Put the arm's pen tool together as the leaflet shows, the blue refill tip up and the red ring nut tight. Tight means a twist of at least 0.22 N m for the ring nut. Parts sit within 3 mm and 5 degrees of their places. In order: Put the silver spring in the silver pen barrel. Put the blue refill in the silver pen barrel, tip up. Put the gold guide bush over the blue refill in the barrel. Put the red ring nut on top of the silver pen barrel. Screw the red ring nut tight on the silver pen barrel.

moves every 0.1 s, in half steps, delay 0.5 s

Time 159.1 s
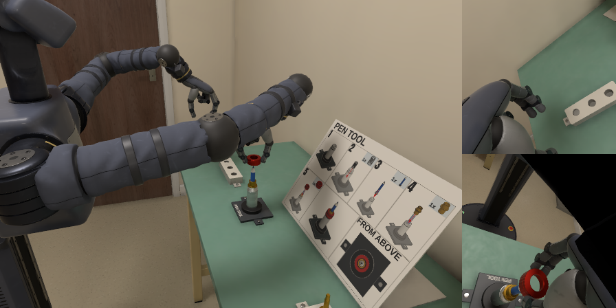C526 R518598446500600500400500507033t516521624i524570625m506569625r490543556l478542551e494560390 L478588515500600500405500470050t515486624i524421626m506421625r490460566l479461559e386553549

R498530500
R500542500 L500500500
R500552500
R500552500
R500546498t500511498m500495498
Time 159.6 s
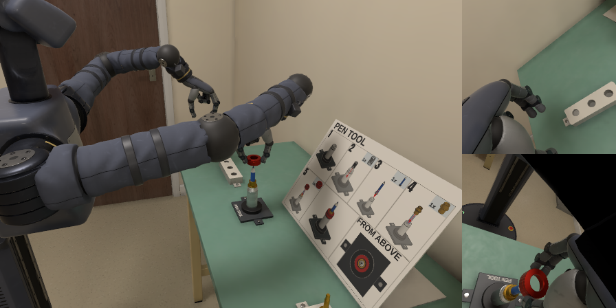C526 R518599446500600500400500507033t516521624i524570625m506569625r490543556l478542551e494561390 L478588515500600500405500470050t515486624i524421626m506421625r490460566l479461559e386553549

R500536498
R500526500
R500518500e500502498 Le500500500
R500512500
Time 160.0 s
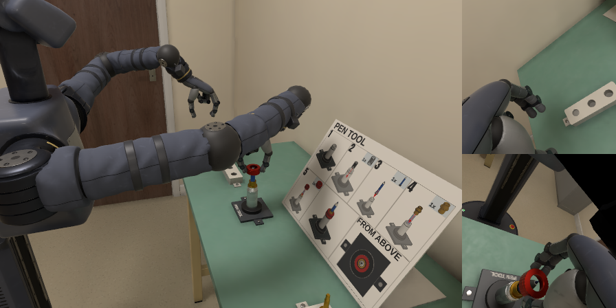C526 R518609446499600500400499507033t516521624i524570625m506569625r490543556l478542551e495566388 L478588515500600500405500470050t515486624i524421626m506421625r490460566l479461559e386553549

R500508500
hold
hold
hold
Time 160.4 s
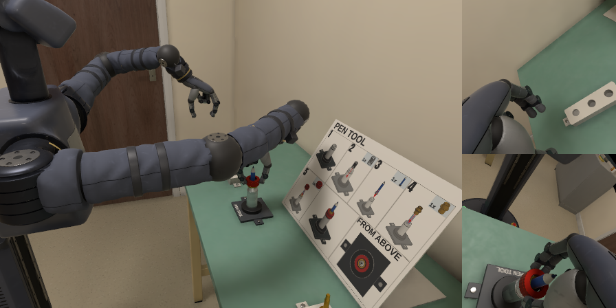C526 R518617446500600500400500507033t516521624i524570625m506569625r490543556l478542551e496569388 L478588515500600500405500470050t515486624i524421626m506421625r490460566l479461559e386553549

R500502500500524500500t500517497i499491498m500493498
R500502500500550500500t500519495i499490497m500491497
R502502498500576500500t500520495i499489497e520508406
R502502500500596500500t502520495m499490497
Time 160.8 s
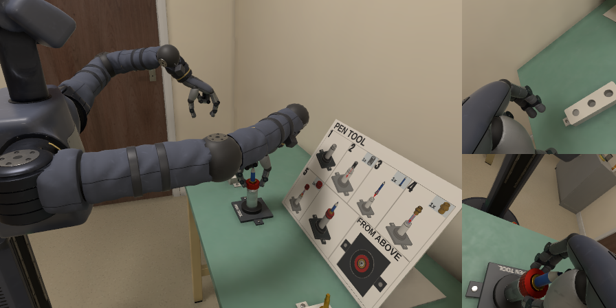C526 R518617446500600500400500507033t516521624i524570625m506569625r490543556l478542551e496570388 L478588515500600500405500470050t515486624i524421626m506421625r490460566l479461559e386553549

R502502500502606500500e512496379
R502500498502606500500
R502500498500604500500
R500502500500602500500e491454427
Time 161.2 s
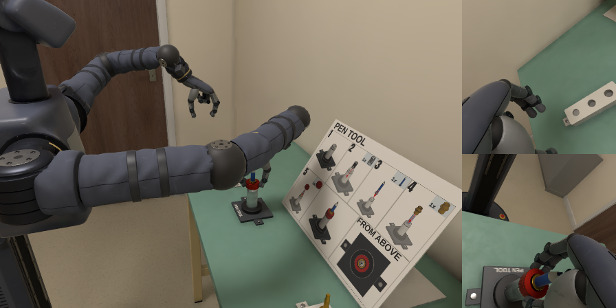C526 R518618446500600499412500548032t514522624i525569625m506569625r490543556l478542551e499571376 L478588515500600500405500470050t515486624i524421626m506421625r490460566l479461559e386553549

R500502500502592500500e488436447
R500500498502578500500
R500502498500572500500
R500502500500570500500
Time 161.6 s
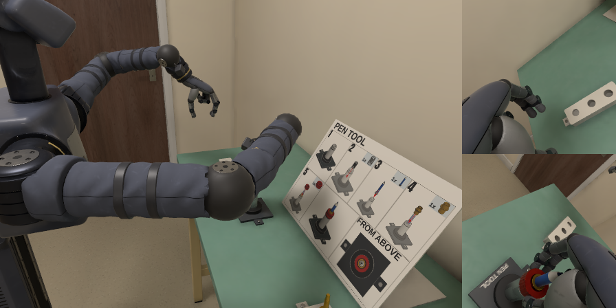C526 R518618446500600499463501593032t515522624i525569625m505569625r490543556l478542551e499568353 L478588515500600500405500470050t515486624i524421626m506421625r490460566l479461559e386553549

R500502498500568500500e496468511
R500502500500570500500e504506512
R500502500498582500500e508520529
R500502500498594500500
